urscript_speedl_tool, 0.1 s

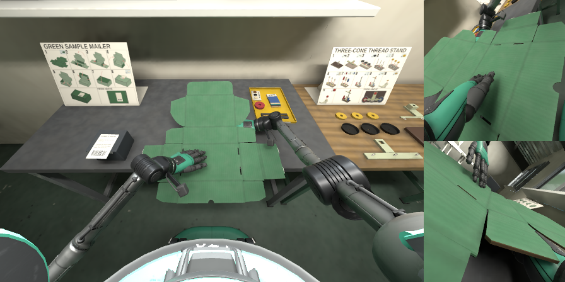R 102 571 453, -40 90 16, -91 -40 0, 28, tips 56 104 74, 27 141 100, 5 153 102, -17 142 101, -40 121 88. L -93 526 228, -2 100 -3, -59 -4 -80, 30, tips 55 -103 75, 26 -141 100, 8 -156 98, -17 -146 96, -39 -121 88. Base. Head 0 47. Camera 1305, 0 80 60, 100 0 0

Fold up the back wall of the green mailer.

speedl(in_tool([0.000, 0.000, 0.000, 0.00, 0.00, 0.00]), a=5) # right
rq_move(179) # right
set_thumb([0.000, 0.000, 0.000]) # right
set_index([0.000, 0.000, 0.000]) # right
set_middle([0.000, 0.000, 0.000]) # right
set_ring([0.000, 0.000, 0.000]) # right
set_little([0.000, 0.000, 0.000]) # right
speedl(in_tool([-0.009, 0.004, 0.042, 0.00, 0.00, 0.00]), a=5) # left
rq_move(180) # left
set_thumb([0.000, 0.000, 0.000]) # left
set_index([0.000, 0.000, 0.000]) # left
set_middle([-0.013, -0.009, -0.007]) # left
set_ring([0.000, 0.000, 0.000]) # left
set_little([0.000, 0.000, 0.000]) # left
set_base([0.000, 0.000, 0.00])
set_head([0.00, 0.00])
